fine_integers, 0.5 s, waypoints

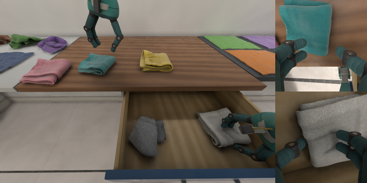R 314 -318 704, 28 1 -96, 96 0 28, 49, tips 0 -34 145, 12 32 146, -12 32 146. L 565 122 904, 5 22 -97, -23 -95 -23, 47, tips 0 33 145, 12 -32 146, -12 -32 146. Base. Head 0 45. Camera 189 0 1036, 71 0 -71, 0 -100 0
31443,-31831,70358,20716,20788,3006,4913,0,-3397,14527,1152,3226,14608,-1151,3225,14648,56533,12207,90414,-28926,3532,-370,4746,0,3289,14523,1151,-3150,14628,-1152,-3184,14647,0,0,0,9,7854

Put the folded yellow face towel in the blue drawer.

30861,-31806,70574,21191,21248,2198,4895,0,-3314,14533,1151,3240,14601,-1151,3261,14638,56497,12153,90422,-28930,3508,-340,4675,0,3215,14513,1151,-3207,14641,-1151,-3139,14640,-13,23,0,13,7852
